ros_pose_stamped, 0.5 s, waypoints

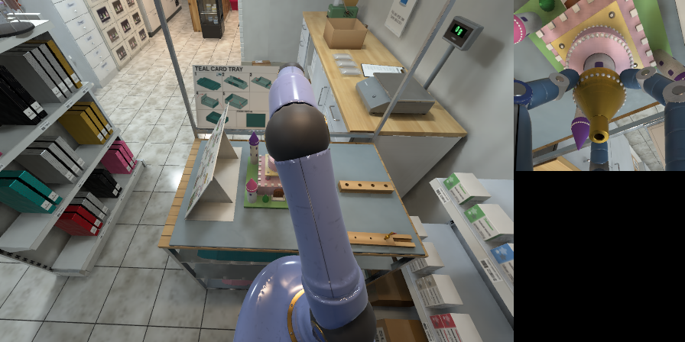R 579 79 240, 0 0 -100, 87 50 0, 46, tips 0 -31 146, 27 16 146, -27 16 146. Base. Camera 17 154 757, 64 2 -77, 3 -100 0
pose: {position: {x: 0.5790, y: 0.0791, z: 0.2397}, orientation: {x: 0.501, y: 0.866, z: 0.001, w: 0.001}}
gripper: {position: 0.0461}
thumb: {thumb_x: 0.0000, thumb_y: -0.0308, thumb_z: 0.1463}
index: {index_x: 0.0266, index_y: 0.0156, index_z: 0.1463}
middle: {middle_x: -0.0274, middle_y: 0.0157, middle_z: 0.1462}
base: {forward: 0.0000, left: 0.0000, turn_left: 0.000}

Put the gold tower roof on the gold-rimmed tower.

pose: {position: {x: 0.5790, y: 0.0793, z: 0.2361}, orientation: {x: 0.501, y: 0.865, z: 0.001, w: 0.002}}
gripper: {position: 0.0506}
thumb: {thumb_x: 0.0000, thumb_y: -0.0336, thumb_z: 0.1462}
index: {index_x: 0.0292, index_y: 0.0171, index_z: 0.1464}
middle: {middle_x: -0.0288, middle_y: 0.0168, middle_z: 0.1463}
base: {forward: 0.0000, left: 0.0001, turn_left: 0.000}
